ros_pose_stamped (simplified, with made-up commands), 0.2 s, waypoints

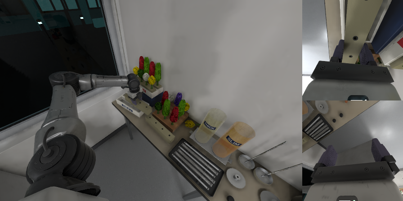R 549 -204 401, 0 0 -100, 0 -100 0, 94. L 330 624 138, 6 1 -100, 91 42 6, 43. Base. Head 66 45. Camera 193 74 696, 29 64 -71, 91 -41 0
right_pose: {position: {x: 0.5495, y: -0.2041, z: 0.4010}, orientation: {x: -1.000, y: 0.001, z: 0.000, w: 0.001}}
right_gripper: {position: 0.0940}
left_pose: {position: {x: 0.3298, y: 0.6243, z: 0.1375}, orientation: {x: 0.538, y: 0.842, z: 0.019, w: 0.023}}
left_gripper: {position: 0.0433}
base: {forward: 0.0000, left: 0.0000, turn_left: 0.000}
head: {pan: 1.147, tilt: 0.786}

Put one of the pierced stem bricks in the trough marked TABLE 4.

right_pose: {position: {x: 0.5496, y: -0.2040, z: 0.4009}, orientation: {x: -1.000, y: 0.001, z: 0.000, w: 0.000}}
left_pose: {position: {x: 0.3337, y: 0.6783, z: 0.1330}, orientation: {x: 0.520, y: 0.853, z: 0.024, w: 0.026}}
left_gripper: {position: 0.0339}
base: {forward: -0.0001, left: 0.0005, turn_left: 0.000}
